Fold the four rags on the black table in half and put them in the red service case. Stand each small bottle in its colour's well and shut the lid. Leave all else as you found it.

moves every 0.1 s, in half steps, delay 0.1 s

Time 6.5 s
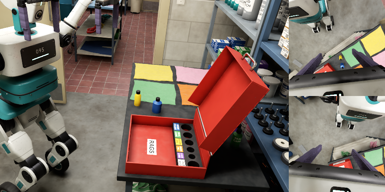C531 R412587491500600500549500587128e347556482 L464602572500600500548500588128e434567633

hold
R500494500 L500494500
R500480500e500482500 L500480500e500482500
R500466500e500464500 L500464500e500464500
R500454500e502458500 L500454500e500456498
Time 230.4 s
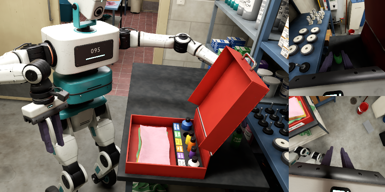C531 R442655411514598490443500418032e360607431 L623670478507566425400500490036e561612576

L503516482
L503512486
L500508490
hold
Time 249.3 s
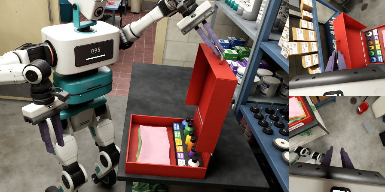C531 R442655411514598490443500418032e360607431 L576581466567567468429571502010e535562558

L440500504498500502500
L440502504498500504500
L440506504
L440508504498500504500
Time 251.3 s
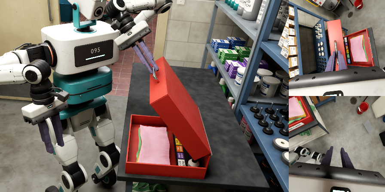C531 R442655411514598490443500418032e360607431 L520605467560573467423564501010e525557550

L468540505502500504500
L472538505
L480530505
L488522505
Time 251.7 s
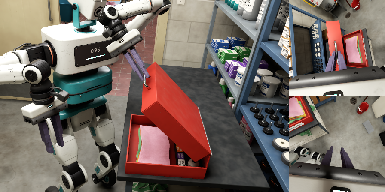C531 R442655411514598490443500418032e360607431 L513613467558574466422562501010e523558546

L494512506
hold
L502504504504498502500
hold
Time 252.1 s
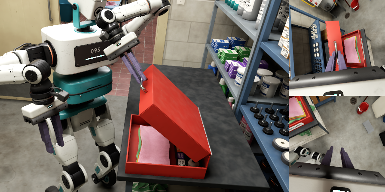C531 R442655411514598490443500418032e360607431 L511616467558574466421562501010e523559545

L502502504
L502504504
L498508504
L494514504502500502500
L490520506
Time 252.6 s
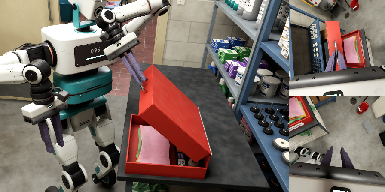C531 R442655411514598490443500418032e360607431 L510616467558575467421561501010e522559544

L486526505
L482532505504498502500
L480536505504498504500
L478538505
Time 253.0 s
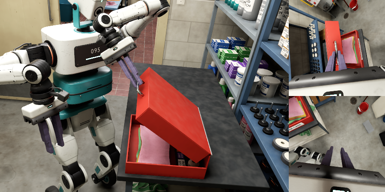C531 R442655411514598490443500418032e360607431 L507621467557575466421561501010e521560542

L480538505502500504500
L480540505
L480540505
L482540505504500504500
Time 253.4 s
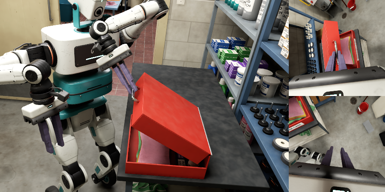C531 R442655411514598490443500418032e360607431 L503629467556576466419559501010e520562538

L484542505
L484542505
L486542505504500502500e491512482
L486544505504500504500e493512482
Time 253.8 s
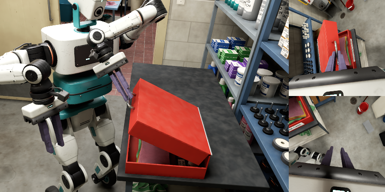C531 R442655411514598490443500418032e360607431 L499638467555577466419558501010e519565534

L488544505e497516482
L490544506504500504500e497518482
L490544506e497518482
L492544506504500504500e499520482
